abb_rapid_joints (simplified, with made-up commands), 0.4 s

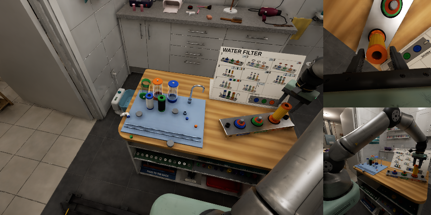R joints 36 49 15 67 -13 66 19, 612 -303 140, -1 1 -100, 64 77 0, 52. Torso joints 506. Base. Camera 8 167 713, 63 14 -77, 22 -98 0
MoveAbsJ [36.3,48.8,15.5,67.3,-12.6,66.0,19.2], v10, fine, tool0;
g_MoveTo 52.4;
Set_torso [505.9];
Set_base [0.0,0.0,0.0];

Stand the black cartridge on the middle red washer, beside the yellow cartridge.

MoveAbsJ [33.9,41.8,17.7,73.5,-12.5,67.1,24.4], v200, fine, tool0;
Set_base [0.0,-0.2,0.0];
